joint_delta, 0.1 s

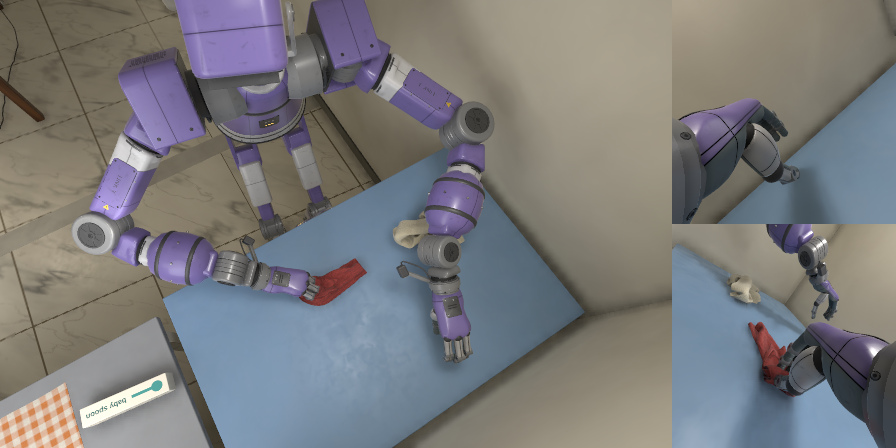R joints 61 54 -64 117 56 -26 -5, 435 -51 805, 18 30 -94, 47 81 35, 4, tips 15 36 124, 21 55 125, 4 56 125, -12 53 122. L joints 94 47 -80 90 18 -37 66, 689 189 893, 43 -7 -90, -89 14 -44, 53, tips 15 -13 124, 21 -80 125, 4 -80 125, -13 -81 122. Torso joints 404. Base. Camera 650 -65 1785, -33 14 -93, 37 93 1

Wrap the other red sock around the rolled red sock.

R501499500499501500499496t501512496i499492497m500496498r500497500 Lt500500500i500499500m500500500r500500499
